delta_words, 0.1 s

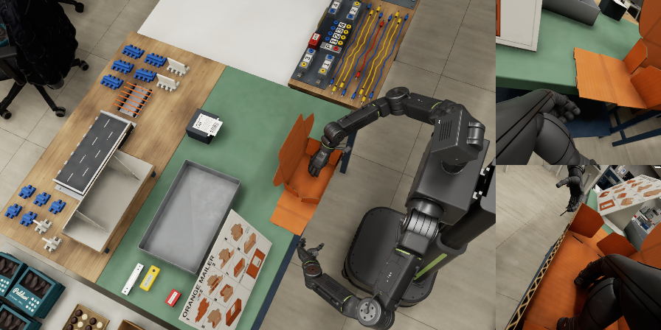R 167 1838 812, 0 100 -1, -64 -1 -77, 49, tips 13 10 105, 18 69 105, 4 73 105, -10 72 102, -23 74 92. L 115 1848 493, 53 50 68, 84 -42 -35, 71, tips 12 3 104, 18 -81 105, 4 -82 105, -10 -82 102, -23 -83 89. Base. Camera 1853, -7 91 42, 100 8 0

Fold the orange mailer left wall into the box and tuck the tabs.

R right 2 down 11 away 3 tipnear 1 close 25t501517497i500492499m500494500r500499500l500500500 L left 15 down 9 away 20 tipaway 0 close 1t500499500i500500500m500501500r500500500l500501501 B500500499
